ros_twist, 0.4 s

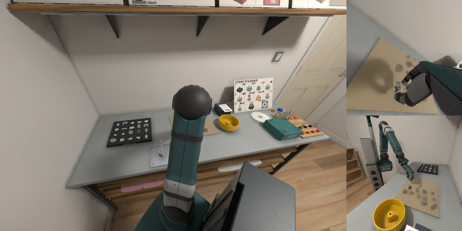R 279 -446 815, -1 -1 -100, 44 -90 0, 14, tips 15 26 124, 16 66 125, 6 44 69. Base. Head -51 39. Camera -7 106 1443, 49 -60 -63, -78 -63 0

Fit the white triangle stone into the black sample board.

twist: {linear: {x: 0.236, y: 0.110, z: 0.035}, angular: {x: -0.01, y: 0.03, z: 0.56}}
gripper: {position: 0.000}
thumb: {thumb_x: 0.000, thumb_y: 0.000, thumb_z: 0.000}
index: {index_x: 0.000, index_y: 0.000, index_z: 0.000}
middle: {middle_x: 0.000, middle_y: 0.000, middle_z: -0.006}
cmd_vel: {linear: {x: 0.000, y: 0.000}, angular: {z: 0.000}}
head: {pan: 0.00, tilt: 0.00}
